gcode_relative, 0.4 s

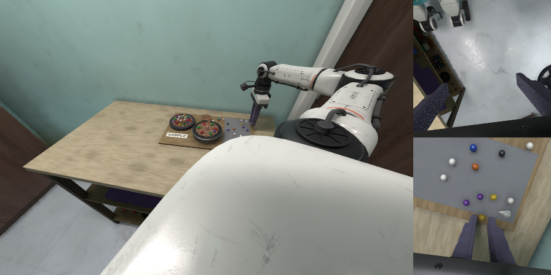R 186 -710 45, 0 0 -100, 46 -89 0, 21. L 417 308 455, 0 0 -100, 0 100 0, 128. Base. Head -61 43. Camera 110 -72 483, 36 -64 -68, -87 -49 0

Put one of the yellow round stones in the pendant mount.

T1 G91 G1 X-0.2 Y-0.1 Z-3.0 A0.2 B-0.1 C-0.2 S20.9
